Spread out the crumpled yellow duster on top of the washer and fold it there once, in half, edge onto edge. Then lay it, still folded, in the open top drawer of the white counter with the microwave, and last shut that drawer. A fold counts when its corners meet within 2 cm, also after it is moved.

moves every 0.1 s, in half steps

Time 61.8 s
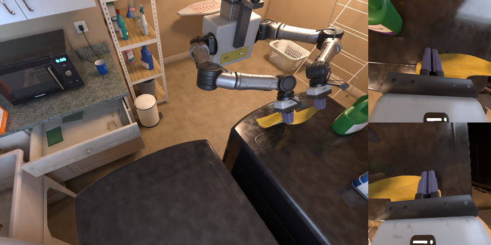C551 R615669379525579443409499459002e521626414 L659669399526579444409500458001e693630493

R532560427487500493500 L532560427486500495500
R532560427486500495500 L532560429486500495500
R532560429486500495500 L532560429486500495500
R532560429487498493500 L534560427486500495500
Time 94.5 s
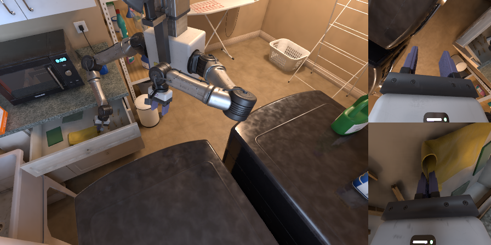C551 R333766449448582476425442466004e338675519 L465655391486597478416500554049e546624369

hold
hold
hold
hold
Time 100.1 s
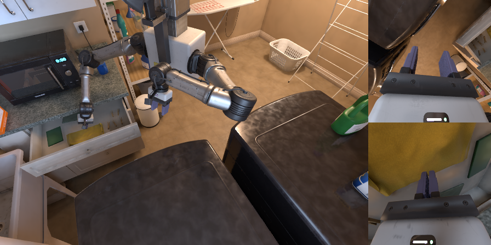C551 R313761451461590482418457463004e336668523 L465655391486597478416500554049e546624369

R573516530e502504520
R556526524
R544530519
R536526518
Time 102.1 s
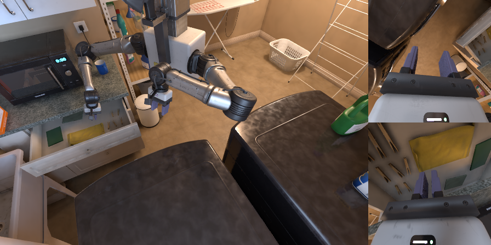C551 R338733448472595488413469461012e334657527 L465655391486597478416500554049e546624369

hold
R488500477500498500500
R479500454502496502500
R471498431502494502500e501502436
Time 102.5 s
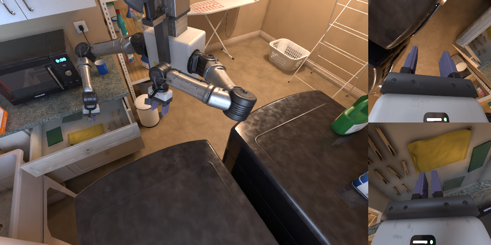C551 R336733443472595488414469459012e334658523 L465655391486597478416500554049e546624369

R468498424504494502500e502496428
R466498420504494502500
R466498420504492502500
R471496429
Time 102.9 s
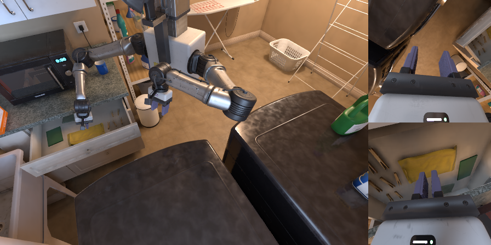C551 R330733429471595489416469455012e335658508 L465655391486597478416500554049e546624369

R476496443502494502500
R485498466
hold
hold
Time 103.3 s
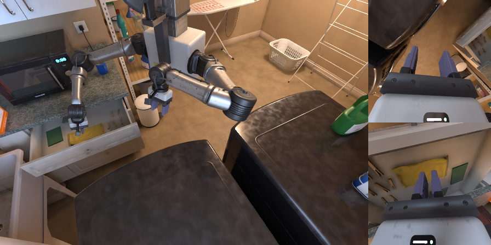C551 R326732419471595489418469452012e337659500 L465655391486597478416500554049e546624369

hold
hold
R527494495510498501500
R557488490522496502500
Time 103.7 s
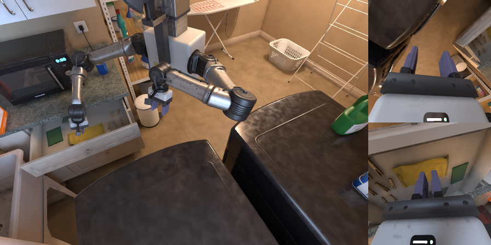C551 R327732419470595491418470451012e337659499 L465655391486597478416500554049e546624369

R580482482530494503500
R584484483534492504500
R580486480536492502500
R575494476536492504500
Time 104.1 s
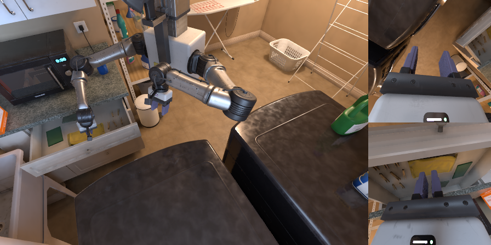C551 R344728415468594512422481441012e342657485 L465655391486597478416500554049e546624369

R561504470534490506500
R552514465531488509500
R540526460531488511500
R531534457529486511500
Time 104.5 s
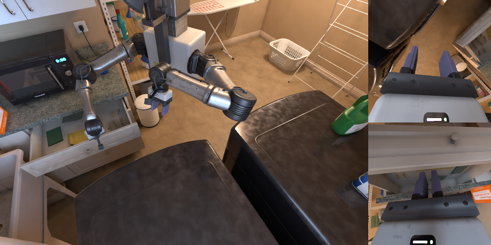C551 R354730409462588528427490433012e352660467 L465655391486597478416500554049e546624369

R520540460529486511500
R513544467529486513500
R508560479521490512500
R503574492513494511500
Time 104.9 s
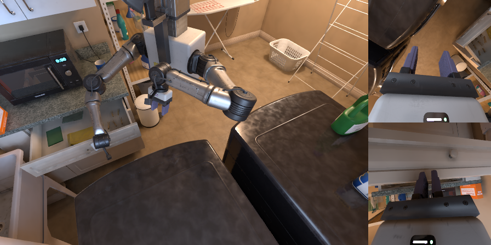C551 R359741401451576542434500425012e368668453 L465655391486597478416500554049e546624369

R495578508509498509500
R495568514507500509500
R495542510
R498516504
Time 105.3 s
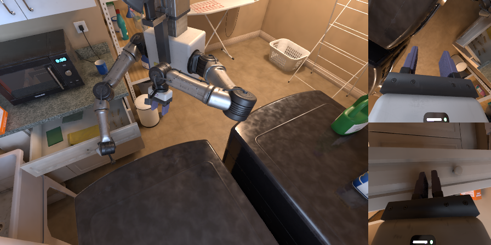C551 R358754403447571546435500424012e376678450 L466655391486597478416500554049e546624369

hold
hold
R490500519
R482500538
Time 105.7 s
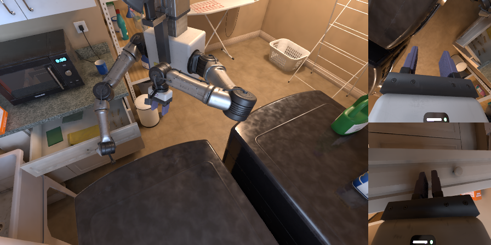C551 R358755404446571546435500424012e375678451 L466655391486597478416500554049e546624369

R475500550
R477500550
R472500555
R469500563
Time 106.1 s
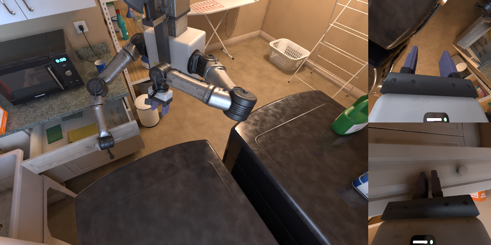C551 R353755414446571545435499424011e365675459 L466655390486597478416500554049e546624369

R464500573
R457500586
R452500597
R451500599
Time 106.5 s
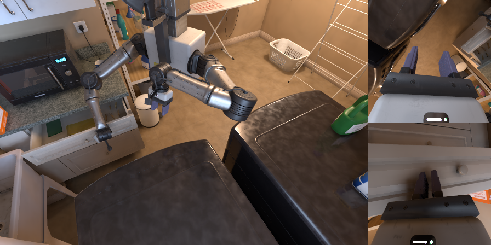C551 R345755429446571545435499424011e353672471 L466655390486597478416500554049e546624369

R451500599
R454500598
R452500597
R452500597e464478571
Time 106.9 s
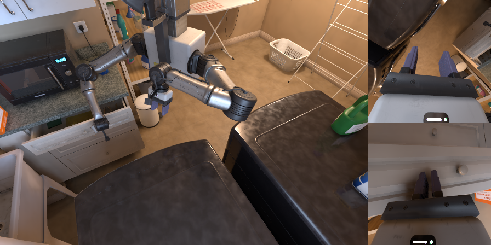C551 R336755448446571545435499424011e343668487 L465655390486597478416500554049e546624369

R454500594
R459500584
R469500565
R477500546
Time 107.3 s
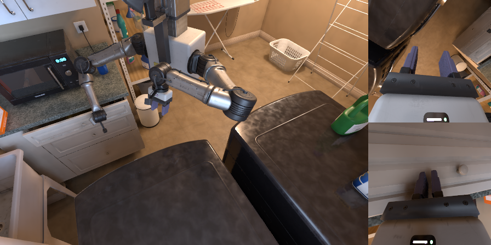C551 R328755464446571545435499424012e338664500 L465655391486597478416500554049e546624369

R485500533502500500500
R485500531e495504532
R485500533e494506540
R482500536e494504538
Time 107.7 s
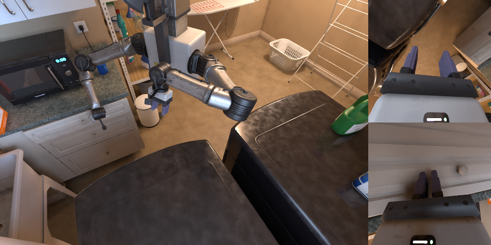C551 R326755469446571545435500424011e337665506 L466655390486597478416500554049e546624369

R482500534e495498532
R485500531
R492500517
hold
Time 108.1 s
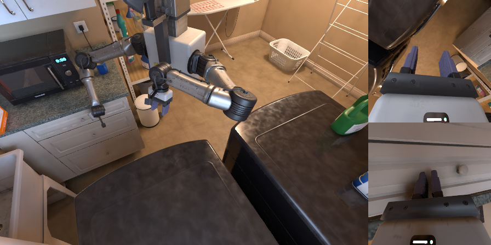C551 R323754475446571545435500424011e336664511 L466655390486597478416500554049e546624369

hold
R514490485
R532478461
R551466433
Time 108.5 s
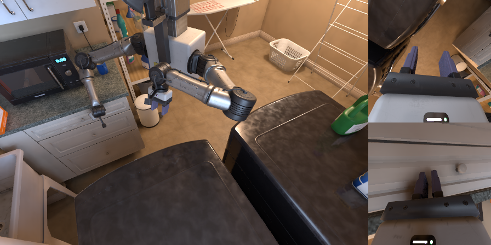C551 R325753473446571546435500424012e336664508 L465655391486597478416500554049e546624369

R558458424500500500512
R558446428495504493500
R555438435487506487527
R550428441484508482500
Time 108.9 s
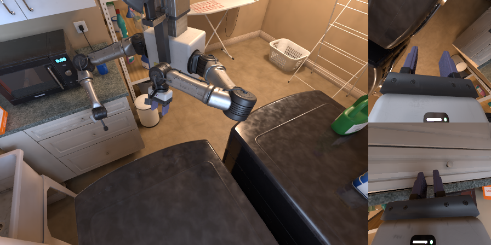C551 R338742457450575544433499425022e337661500 L465655391486597478416500554049e546624369

R548426445482510480528
R541430452484510482500
R534440461486508484500
R523464476491504489500
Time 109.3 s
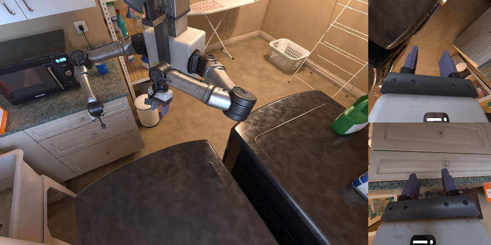C551 R347727447463585537429500430050e336655499 L465655391486597478416500554049e546624369

hold
hold
hold
hold
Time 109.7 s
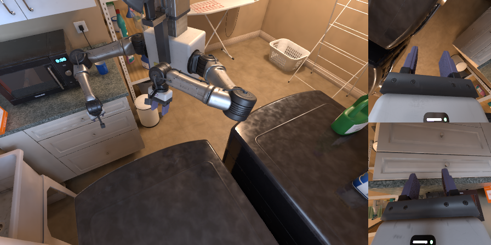C551 R348725445465587536428500430050e336655499 L465655391486597478416500554049e546624369

R500500500
hold
hold
hold
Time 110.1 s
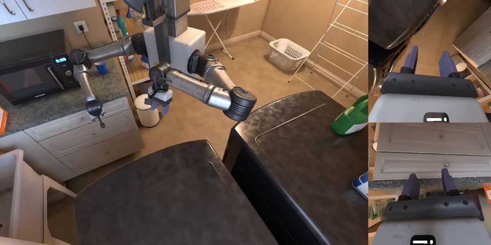C551 R348725445465587536428500430050e336655499 L465655391486597478416500554049e546624369

hold
hold
hold
hold
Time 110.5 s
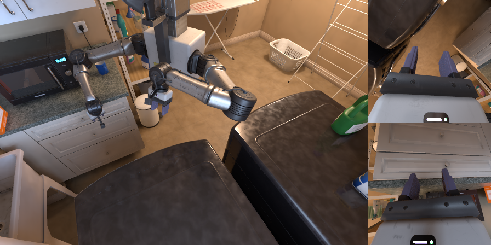C551 R348725445465587536428500430050e336655499 L465655391486597478416500554049e546624369

done
